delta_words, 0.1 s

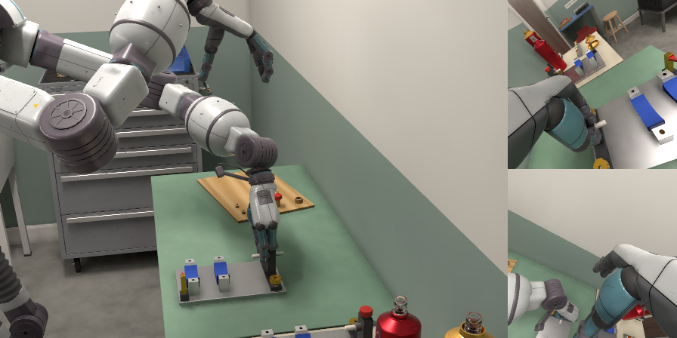R -51 369 1520, 0 100 0, 100 0 3, 119, tips 21 -14 152, 30 130 154, 6 130 155. L 12 813 1474, 2 100 2, -26 -1 97, 4, tips 22 -40 153, 24 -73 155, 9 -56 79. Camera 892, -1 37 93, 100 2 0

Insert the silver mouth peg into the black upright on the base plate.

R right 0 L away 1 tipaway 0 close 4t500497499i500503499m500500500
